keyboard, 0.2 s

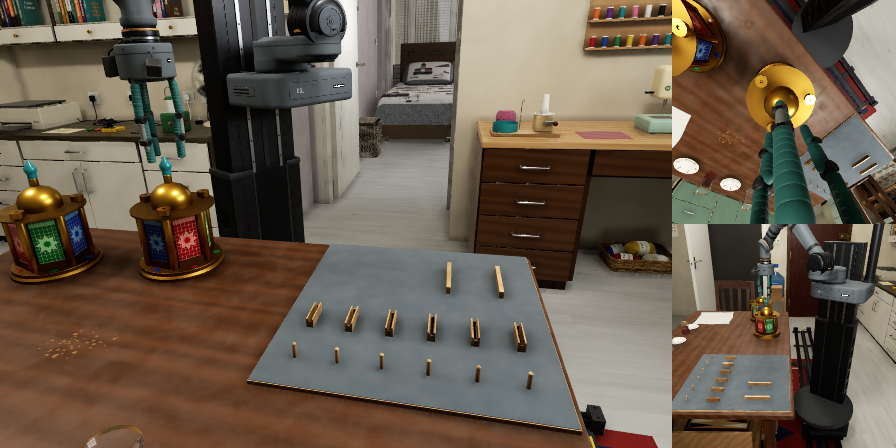R -350 183 873, 0 100 -1, 31 0 95, 54. Base. Camera 430, -1 37 93, 100 4 0

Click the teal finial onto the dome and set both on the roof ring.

> r34 s1 z22
